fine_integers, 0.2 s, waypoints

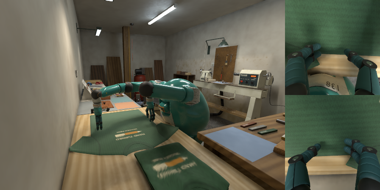R 669 -43 40, 0 0 -100, 0 100 0, 60, tips 0 -40 145, 12 38 147, -12 38 147. L 263 -39 41, 0 -1 -100, 0 -100 1, 60, tips 0 39 145, 12 -38 146, -12 -38 146. Base. Camera 712 940 474, -36 -91 -21, -93 37 0
66858,-4252,4035,13,-31407,-7,6018,0,-3963,14543,1151,3766,14660,-1152,3766,14660,26299,-3915,4115,31353,17,32,5994,0,3912,14513,1151,-3792,14640,-1152,-3792,14640,0,0,0

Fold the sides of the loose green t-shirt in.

66858,-4252,2535,5,-31424,0,5963,0,-3989,14483,1151,3803,14664,-1151,3803,14664,26299,-3915,3115,31407,17,1,6062,0,3945,14516,1152,-3830,14644,-1151,-3830,14644,2,3,0
